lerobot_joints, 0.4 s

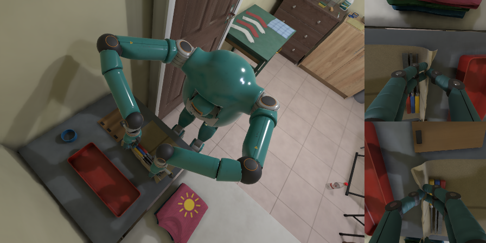R joints 115 64 -105 110 90 -63 -103, 488 -180 66, 12 -2 -99, -99 12 -12, 0, tips 0 -9 146, 12 3 146, -12 3 147. L joints 111 35 -91 88 -91 72 68, 518 -1 61, 13 -1 -99, 98 -15 13, 0, tips 0 9 146, 12 -3 148, -12 -3 148. Torso joints 437. Base. Camera 692 68 924, -49 -13 -86, -56 81 20
{"right_j1.pos": 115.0, "right_j2.pos": 63.7, "right_j3.pos": -104.8, "right_j4.pos": 110.2, "right_j5.pos": 90.4, "right_j6.pos": -62.7, "right_j7.pos": -103.2, "right_grip.pos": 0, "right_thumb_x.pos": 0.0, "right_thumb_y.pos": -9.0, "right_thumb_z.pos": 145.6, "right_index_x.pos": 11.5, "right_index_y.pos": 3.1, "right_index_z.pos": 146.0, "right_middle_x.pos": -11.5, "right_middle_y.pos": 3.0, "right_middle_z.pos": 146.7, "left_j1.pos": 110.5, "left_j2.pos": 35.1, "left_j3.pos": -91.2, "left_j4.pos": 88.0, "left_j5.pos": -90.6, "left_j6.pos": 71.7, "left_j7.pos": 68.1, "left_grip.pos": 0, "left_thumb_x.pos": 0.0, "left_thumb_y.pos": 9.1, "left_thumb_z.pos": 146.1, "left_index_x.pos": 11.5, "left_index_y.pos": -3.0, "left_index_z.pos": 147.5, "left_middle_x.pos": -11.5, "left_middle_y.pos": -2.9, "left_middle_z.pos": 147.7, "t1.pos": 437.1, "forward.pos": 0.0, "left.pos": 0.0, "turn_left.pos": 0.0}

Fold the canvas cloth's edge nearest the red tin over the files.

{"right_j1.pos": 114.6, "right_j2.pos": 65.1, "right_j3.pos": -107.7, "right_j4.pos": 125.9, "right_j5.pos": 68.6, "right_j6.pos": -62.7, "right_j7.pos": -81.3, "right_grip.pos": 0, "right_thumb_x.pos": 0.0, "right_thumb_y.pos": 8.0, "right_thumb_z.pos": 137.2, "right_index_x.pos": 11.5, "right_index_y.pos": -7.5, "right_index_z.pos": 140.5, "right_middle_x.pos": -11.5, "right_middle_y.pos": -10.1, "right_middle_z.pos": 140.2, "left_j1.pos": 111.0, "left_j2.pos": 38.9, "left_j3.pos": -95.2, "left_j4.pos": 105.3, "left_j5.pos": -107.4, "left_j6.pos": 67.7, "left_j7.pos": 87.4, "left_grip.pos": 0, "left_thumb_x.pos": 0.0, "left_thumb_y.pos": -9.8, "left_thumb_z.pos": 137.0, "left_index_x.pos": 11.5, "left_index_y.pos": 12.1, "left_index_z.pos": 140.5, "left_middle_x.pos": -11.5, "left_middle_y.pos": 12.3, "left_middle_z.pos": 140.4, "t1.pos": 436.9, "forward.pos": 0.0, "left.pos": 0.0, "turn_left.pos": 0.0}
